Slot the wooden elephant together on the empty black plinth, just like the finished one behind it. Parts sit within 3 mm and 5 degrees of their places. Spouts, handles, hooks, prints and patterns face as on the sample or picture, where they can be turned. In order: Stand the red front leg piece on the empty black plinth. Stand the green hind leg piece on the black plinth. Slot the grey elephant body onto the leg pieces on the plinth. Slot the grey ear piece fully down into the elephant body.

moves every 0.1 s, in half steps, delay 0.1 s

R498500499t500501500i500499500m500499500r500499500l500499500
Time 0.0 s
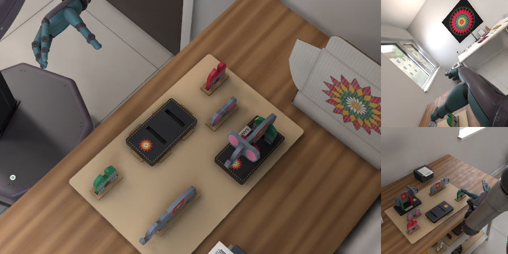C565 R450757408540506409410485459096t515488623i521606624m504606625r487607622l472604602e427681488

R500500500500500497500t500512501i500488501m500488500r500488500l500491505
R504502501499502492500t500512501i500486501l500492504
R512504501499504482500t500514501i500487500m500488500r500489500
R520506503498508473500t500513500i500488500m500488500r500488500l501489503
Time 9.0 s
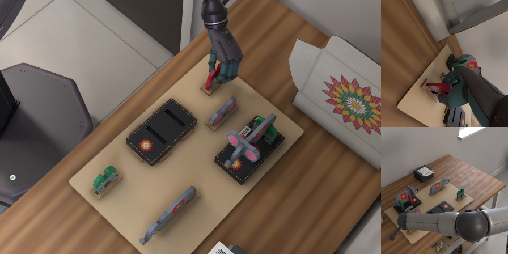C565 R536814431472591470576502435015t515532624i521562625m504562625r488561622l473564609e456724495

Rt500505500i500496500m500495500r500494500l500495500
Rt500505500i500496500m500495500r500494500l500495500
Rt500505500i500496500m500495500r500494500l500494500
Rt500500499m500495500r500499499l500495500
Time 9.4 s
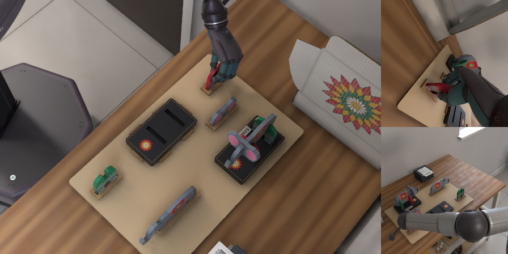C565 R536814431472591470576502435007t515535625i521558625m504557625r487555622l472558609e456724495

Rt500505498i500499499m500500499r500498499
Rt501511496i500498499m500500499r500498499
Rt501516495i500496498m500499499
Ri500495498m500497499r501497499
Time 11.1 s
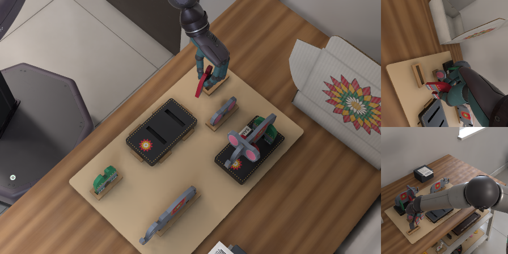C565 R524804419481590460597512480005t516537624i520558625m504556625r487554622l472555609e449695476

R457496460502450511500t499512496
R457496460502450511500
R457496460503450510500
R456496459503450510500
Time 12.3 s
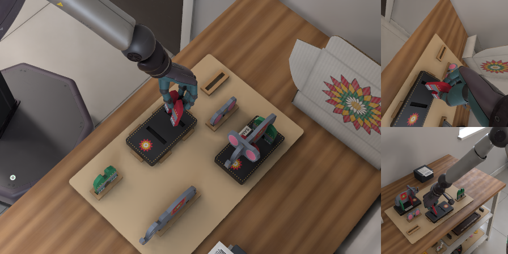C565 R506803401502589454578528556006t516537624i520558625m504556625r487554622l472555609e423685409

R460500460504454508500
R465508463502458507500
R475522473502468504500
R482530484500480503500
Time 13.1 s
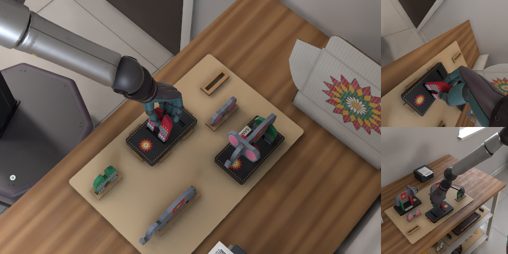C565 R499808393511590458555530578005t515537624i521558625m504556625r487554622l472555609e414695393

hold
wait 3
R500498503
hold
hold
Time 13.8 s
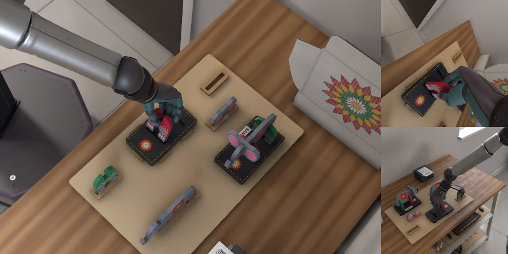C565 R499808393510590458555530578006t515537624i521558625m504556625r487554622l472555609e414695393

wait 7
R496504499499496502500
R492510497496492505500
R492512497
R494512498t499509497m501497498
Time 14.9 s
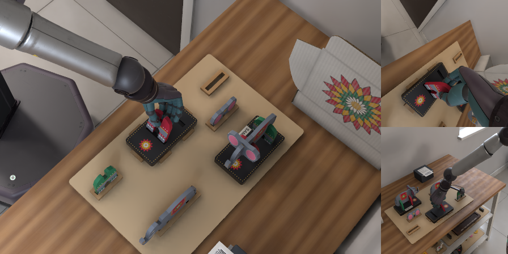C565 R498809393510590457552532579003t514539624i521558625m504556625r487553621l472555609e415695393

R498510499
R500508497498500499500
R498510499496500495500t502509497i500493498
R496512502492500491500
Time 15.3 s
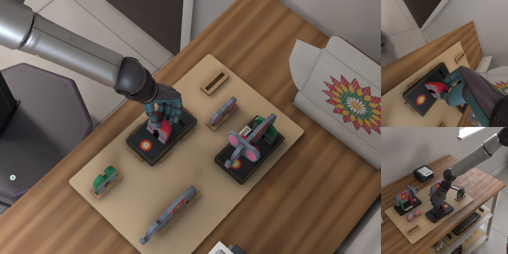C565 R498809393511589456551533579003t513538624i521558625m505555624r487553621l472555609e415695393

R496512505
R500508507498500496500
R499500504508500493500t501513496m499498499
R492498497515500486500
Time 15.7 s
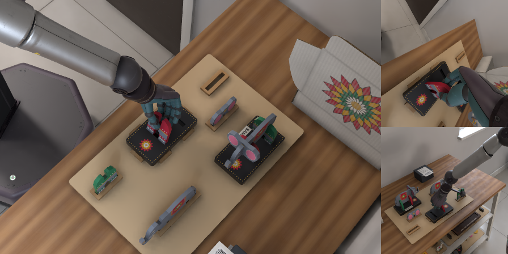C565 R498811393514587453553533578006t515536624i521558625m505555624r487553621l472555609e415695393

R486500489524500481500
R482504484528500476500
R482504481529500475500
R483506482525502477500
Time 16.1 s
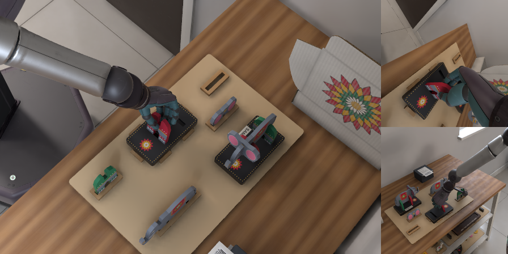C565 R497811392523591465555518581006t515536624i521558625m504556624r487553621l472555609e402704381

R488504486518502483500
R493504492
hold
R498504499501500498500
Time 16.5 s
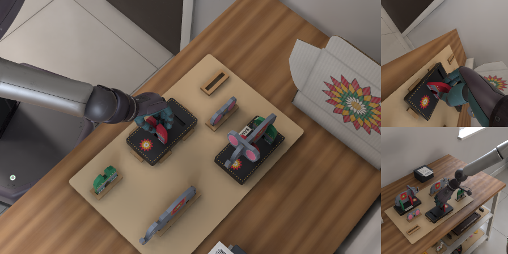C565 R495812390531591473557505582006t515536624i521558625m504556624r487553621l472555609e394712375

hold
hold
hold
Rt500506498i500497499m500499500r500499500
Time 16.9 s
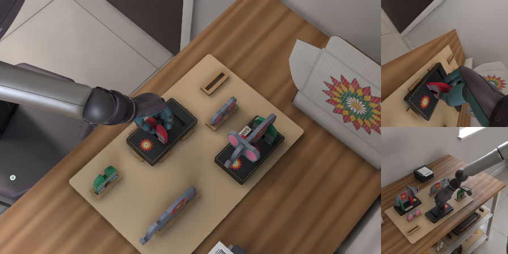C565 R495812390532591474557504582006t515536624i521558625m504556624r487553621l472555609e393713375

Rt500499500i500499500m500499500r500499500
Rt500498500i500502500m500502500r500502500l500502500
Rt500496500i500504500m500504500r500505500l500505500
Ri500504500m500505500
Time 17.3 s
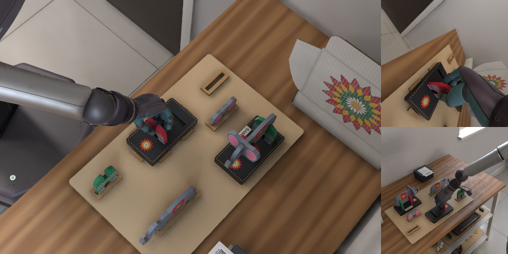C565 R495812390531591474557504582010t515534624i521560625m503558624r487555622l472557609e393713375

Rt500497500r500504500l500504500
Rm500502500r500506500l500507500
Rm500502501
R499490502t500496500i500503500m500505501r500507500l500507500
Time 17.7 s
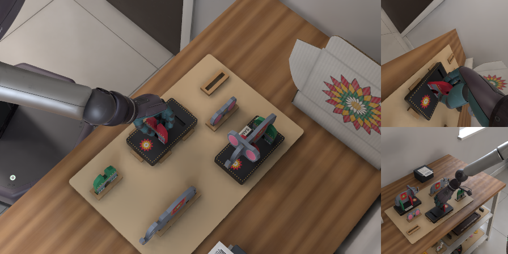C565 R495812390531591474557504582016t515531624i521563625m503562625r487562622l472564609e394713375

R499478502
R499454502i500503500l500503500
R496428502
R492416497500508500500
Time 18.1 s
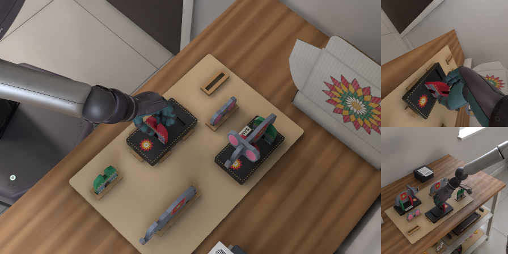C565 R495807390531591474557504582024t515528624i521566625m503566626r487567622l472569609e392709376

R487420488500522500500m501500500
R478440479500536500500
R475464473498544499500
R472482471498548499500
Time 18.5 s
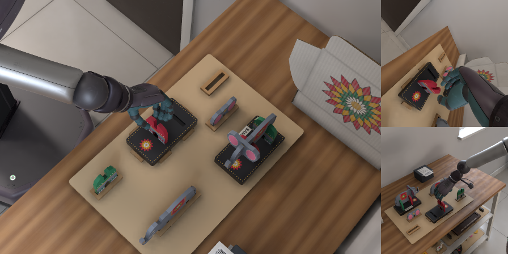C565 R493796387527591469569504572024t515527624i521566625m504566626r487567622l472569609e388698383

R473494469498550499500
R473498469498550499500
R473498469498550499500
R471498468498550499500
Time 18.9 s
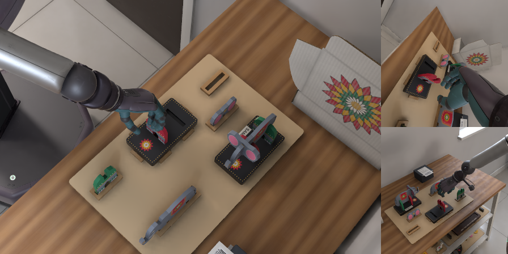C565 R488795381518591462586504550024t515527624i521566625m504566626r487567622l472569609e391687392

R471498468498550499500
R471498468498550499500
R474498468497550500500
R471498468497550500500
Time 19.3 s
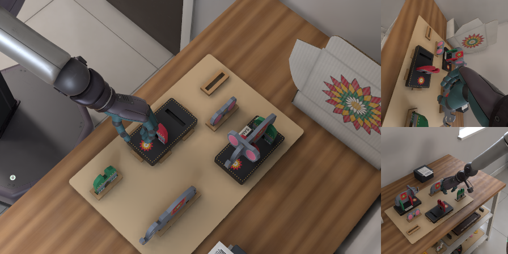C565 R483796376507591458597504524024t515527624i521566625m504566626r487567622l472569609e398679403

R474496468498550499500
R473496467498550499500
R473496467498550499500
R473498467497548500500
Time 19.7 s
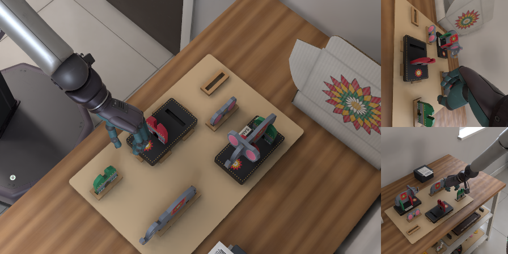C565 R479795370495591458600504496024t515527624i521566625m504566626r487567622l472569609e408674415

R473498467497548500500
R473498467497550500500
R472498464498550499500
R472498464498550499500
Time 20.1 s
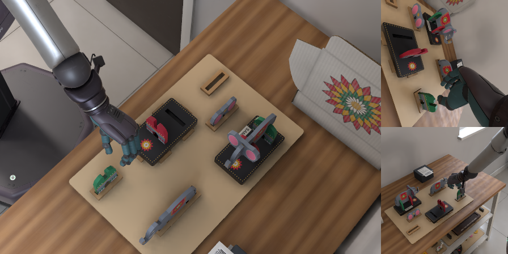C565 R474795365484590460595503469024t515527624i521566625m504566626r487567622l472569609e420674427

R471498465498550499500
R473502467497548500500
R474508468497544500500
R481516473497536500500
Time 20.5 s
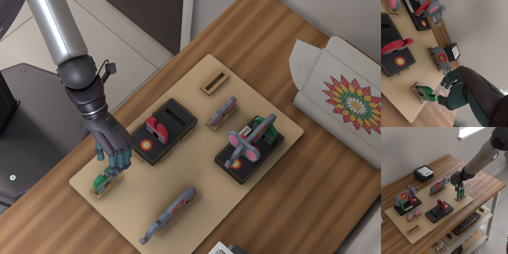C565 R469796360474590466583503444024t515527624i521566625m504566626r487567622l472569609e433678439

R484526481497524500500
R490528490498514499500
hold
R497510498500502500500
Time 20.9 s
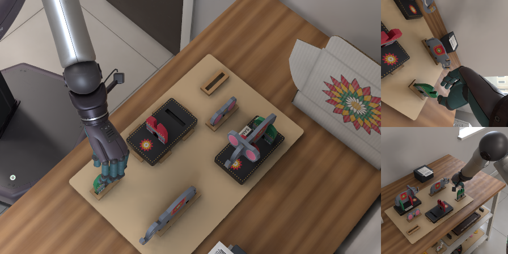C565 R468800358471590468576502435024t515527624i521566625m504566626r487567622l472569609e440683442

hold
hold
hold
R497498500
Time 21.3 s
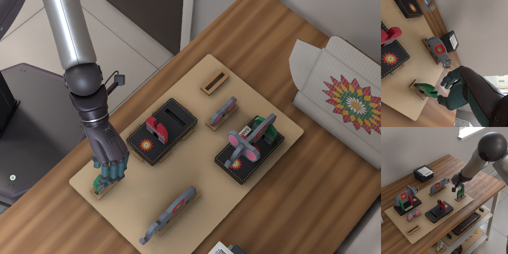C565 R468800358470590468576502435024t515527624i521566625m504566626r487567622l472569609e440684442

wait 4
R497514500
R496530499500502500500
R496554499e513522457
R498566499t500504500i500496500m500497500r500497500l500497500
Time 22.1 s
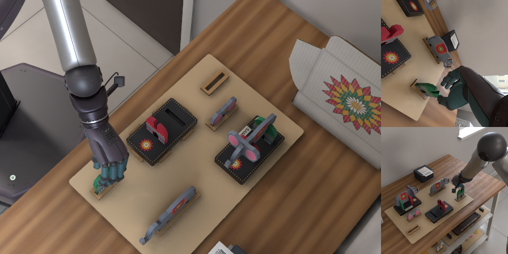C565 R467804357470590468576503435024t515527624i521566625m504566626r487567622l472569609e441685439

R496568499t501505499i500498499m500498499
R497556500t500503500i500497500m500497500l500497500
R497536500t501504499m500499500
Rt500500501
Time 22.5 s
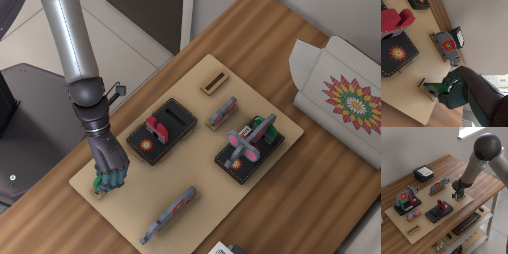C565 R467814357470590468576503435017t515532624i521563625m504563625r487564622l472566609e443690431

Rt500503499m500499499
Rt500503500i500495500m500495500r500495500l500494500
Rt500504500
Ri500495500r500495500l500494500
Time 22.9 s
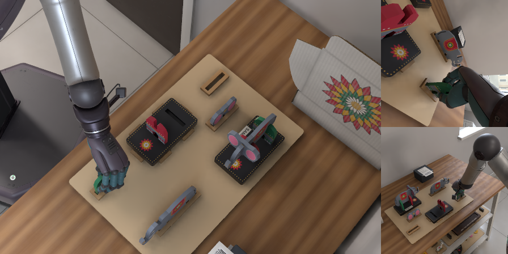C565 R467815357470590468576503435010t515535624i521559625m504559625r487560622l472561609e443690431

Rt500503501i500495500m500495500r500495500l501494500
Rt500498500i500499500m500495500r500495500l500494500
Rm500497500r500495500
Rt500507498i500497499m500500499r500495500
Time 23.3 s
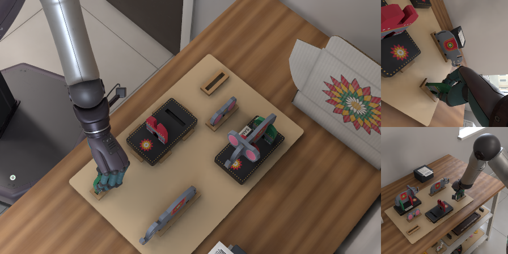C565 R467815357470590468576503435009t515533625i521557626m504555626r487554622l472554610e443690431

Rt501514496i499494498m500500499
R497496500t501517495i499492498r501498499
R499484502t501515495m500498499r501496498
R500466500500498500500
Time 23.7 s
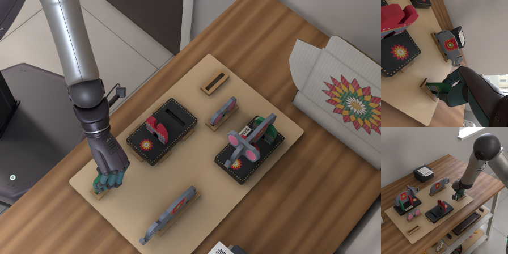C565 R467814358470590468576503435006t515536624i521556626m504556625r487554622l472553609e443690431

R505438506499494502500i500492497
R512416514500486503500
R523414530501474506500t500513496
R530424540501462508500
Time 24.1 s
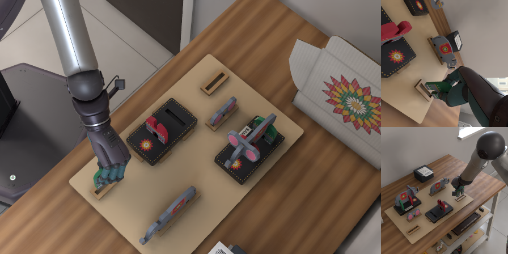C565 R469803359471590466580504440006t516536624i521557626m504556625r487553622l472553609e439683438

R537446548501456508500
R540460550501452508500
R540470550501452508500
R540474550503450510500
